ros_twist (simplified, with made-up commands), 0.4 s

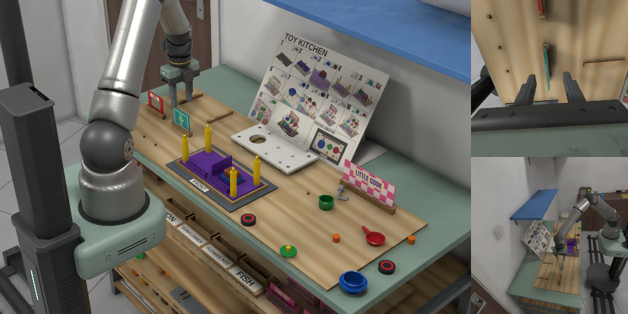R 480 347 116, 0 0 -100, 100 0 0, 44. Base. Camera -540 -1154 1094, 53 65 -55, 77 -64 0

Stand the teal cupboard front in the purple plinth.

twist: {linear: {x: -0.012, y: -0.007, z: -0.073}, angular: {x: -0.02, y: -0.01, z: 0.02}}
gripper: {position: 0.026}
cmd_vel: {linear: {x: 0.000, y: 0.000}, angular: {z: 0.000}}
